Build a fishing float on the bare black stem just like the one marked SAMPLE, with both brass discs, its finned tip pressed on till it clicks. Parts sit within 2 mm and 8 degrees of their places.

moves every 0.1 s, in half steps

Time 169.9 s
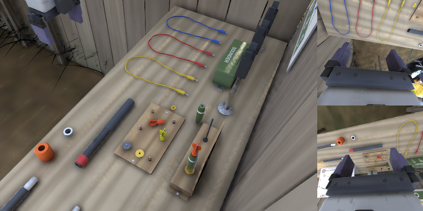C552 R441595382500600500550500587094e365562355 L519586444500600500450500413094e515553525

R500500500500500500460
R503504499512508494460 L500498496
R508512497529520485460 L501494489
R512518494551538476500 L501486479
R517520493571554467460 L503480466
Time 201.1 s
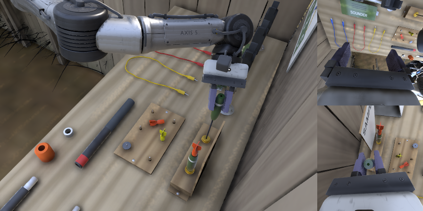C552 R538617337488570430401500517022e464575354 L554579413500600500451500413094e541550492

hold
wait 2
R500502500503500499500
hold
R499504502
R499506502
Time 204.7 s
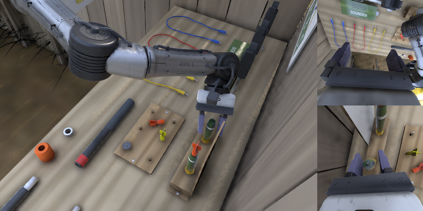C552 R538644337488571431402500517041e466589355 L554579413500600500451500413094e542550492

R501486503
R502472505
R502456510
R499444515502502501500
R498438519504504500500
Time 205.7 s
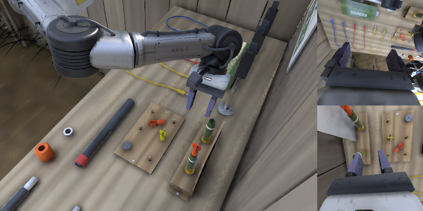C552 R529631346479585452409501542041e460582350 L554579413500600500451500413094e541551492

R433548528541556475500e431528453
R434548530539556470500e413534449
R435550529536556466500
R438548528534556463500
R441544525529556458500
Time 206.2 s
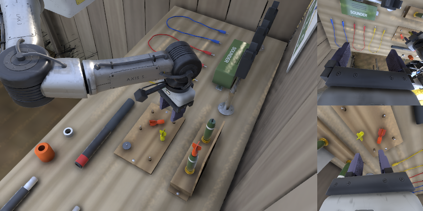C552 R510644354496600496447501585041e436591338 L554579413500600500450500413094e542550492

R447546521524552460500
R456544517517542466500
R469540514512530475500
R481532506507518486500
R492522503503510493500
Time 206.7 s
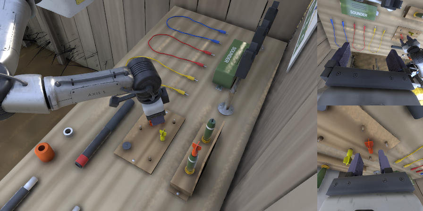C552 R502654358520598505474500597041e415599334 L554579413500600500451500413094e542550492

R497512501
R500508500
hold
R500500500
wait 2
R500506500
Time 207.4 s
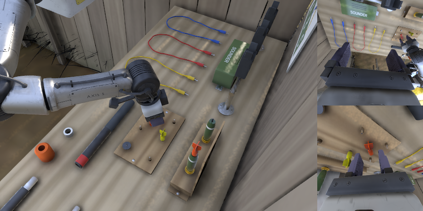C552 R501656358520598505475500597041e414599334 L554579413500600500451500413094e542550492

R500514500
R500522500
R500528500
R500528500
R499524502
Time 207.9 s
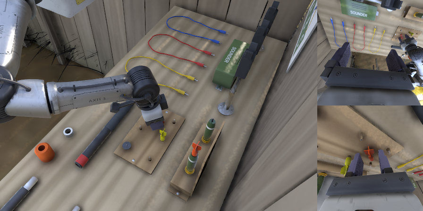C552 R501661358520598505475500597041e414602334 L554579413500600500451500413094e542550492

R500514500
R500508500
hold
hold
hold
R500500500498500499473
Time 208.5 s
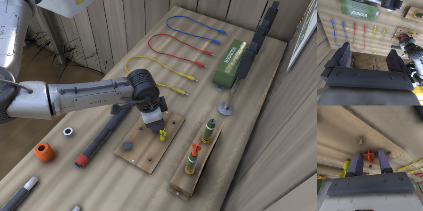C552 R501664358520598505475500597041e415603334 L554579413500600500451500413094e542550492

hold
hold
hold
hold
hold
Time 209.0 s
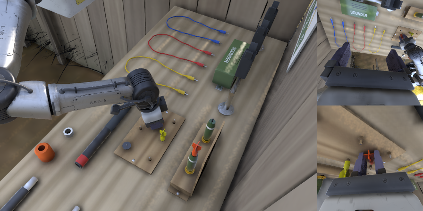C552 R501664358521598505475501597021e414603334 L554579413500600500451500413094e542550492

hold
hold
R500496500
R500492500500500500490
R501484498500496504500
R504474497499490506500
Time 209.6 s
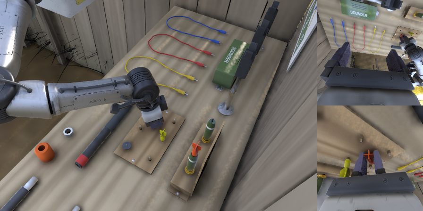C552 R501662358519598505474500597021e415602334 L554579413500600500451500413094e542550492

R510462494497478512500
R515452492493466519500
R520448490488456525500
R523448485482448529500
R527450482479442530500
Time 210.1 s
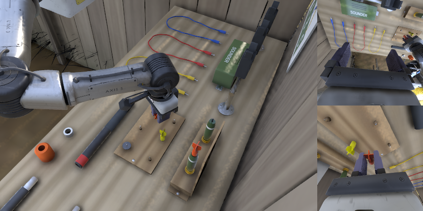C552 R506649355500600499443501582021e426596335 L554579413500600500451500413094e542550492

R527452480475440528500
R527454480471440524500
R529458481468440520500e552458516
R532460480467440517500
R533462478466440515500
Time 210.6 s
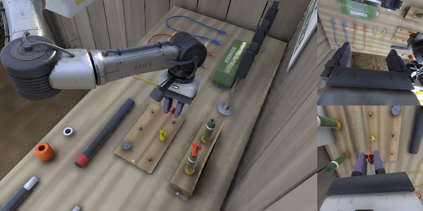C552 R513637350488594468408501538021e442586340 L554579413500600500451500413094e541550492

R535464479463442511500
R536464480463440507500
R538464481464440500500
R538466481464440496500
R539468483464440492500
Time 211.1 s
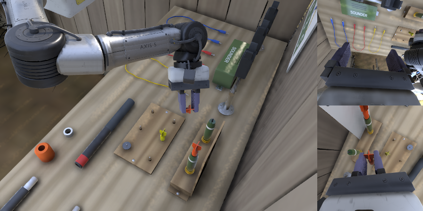C552 R524628344511577437401500483021e444579341 L554579413500600500451500413094e542550492

R541470484464440487500e476484490
R541474484466440483500e466486488
R542476487469440481500
R539482488472442480500
R539482492476444477500
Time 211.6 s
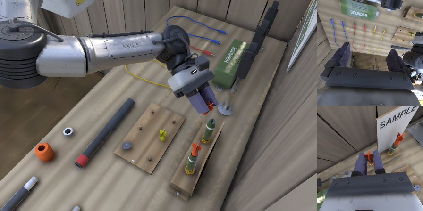C552 R535620340557551436426500433021e435577338 L554579413500600500451500413094e541551492

R534492494480450477500
R524498496487460480500
R515506496494474486500
R508510497497486492500
R503510499
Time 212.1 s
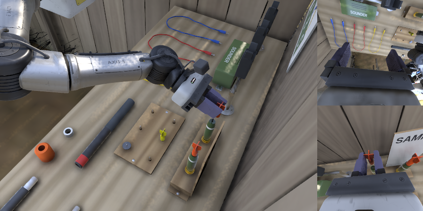C552 R541620339582534453450500413021e429583336 L554579413500600500451500413094e541551492

R500506500
R500504500
hold
hold
hold
R498502499500498500500
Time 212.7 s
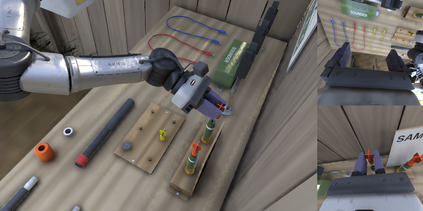C552 R541621339582534453450500413021e429583336 L554579413500600500451500413094e541551492

R497504501500494500500
R494506504500492500500
R494508504500492500500
R495508502500492500500
R495508502500494500500
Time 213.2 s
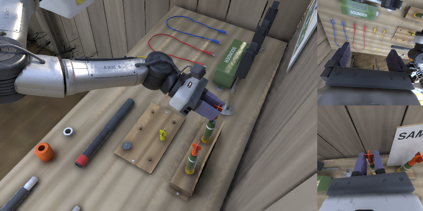C552 R540623340585534459456500410021e426584335 L554579413500600500451500413094e541551492

R496506503500496500500
R499504502
hold
hold
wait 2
R500502500
